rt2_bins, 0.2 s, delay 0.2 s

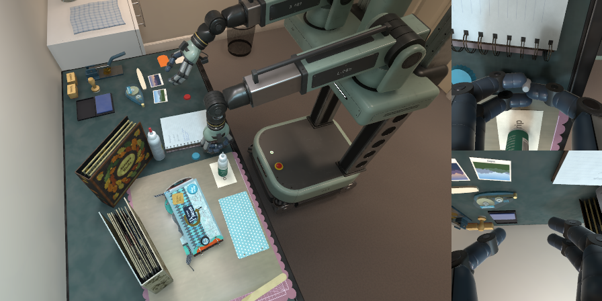R 677 -136 158, 74 6 -67, -7 100 1, 52, tips 0 -35 146, 12 34 147, -12 34 147. L 590 142 12, 0 0 -100, -100 1 0, 0, tips 0 8 129, 12 -8 131, -12 -1 128. Camera 748 688 875, -18 -51 -84, -95 32 1

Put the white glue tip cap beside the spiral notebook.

0 130 92 133 127 129 113 150 128 128 128 128 128 128 128 128 128 128 128 127 128 128 128 255 128 128 128 128 128 128 128 128 128
